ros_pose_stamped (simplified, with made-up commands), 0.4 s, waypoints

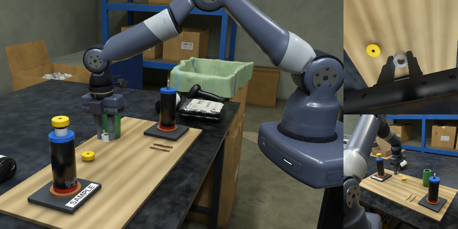R 610 -178 111, -6 3 -100, -80 59 7, 26. Base. Camera 715 761 509, -29 -90 -33, -95 30 3
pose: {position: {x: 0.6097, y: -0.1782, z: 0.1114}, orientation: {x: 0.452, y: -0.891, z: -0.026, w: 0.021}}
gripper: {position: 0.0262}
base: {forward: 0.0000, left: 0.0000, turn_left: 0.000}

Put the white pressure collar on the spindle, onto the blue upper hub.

pose: {position: {x: 0.4955, y: -0.2719, z: 0.1863}, orientation: {x: 0.457, y: -0.888, z: -0.043, w: 0.025}}
gripper: {position: 0.0003}
base: {forward: 0.0000, left: 0.0001, turn_left: 0.000}
